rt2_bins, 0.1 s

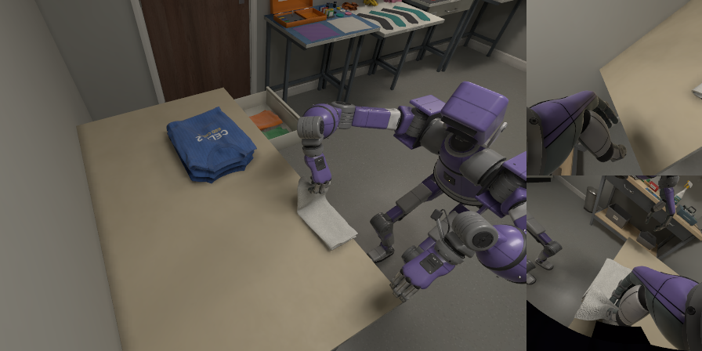R 605 -165 915, 0 -25 -97, -1 97 -25, 7, tips 16 40 123, 21 62 125, 4 62 124, -13 58 122. L 614 246 933, 0 0 -100, -100 0 0, 41, tips 15 -19 124, 21 -74 125, 4 -75 125, -13 -75 122. Base. Camera 1112 356 1697, -34 -59 -73, -88 48 2

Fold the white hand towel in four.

0 128 137 127 119 128 129 255 128 128 128 128 128 128 128 128 128 128 128 128 128 128 128 128 128 128 146 128 128 128 128 128 128 128 128 128 128 128 128 128 128 128
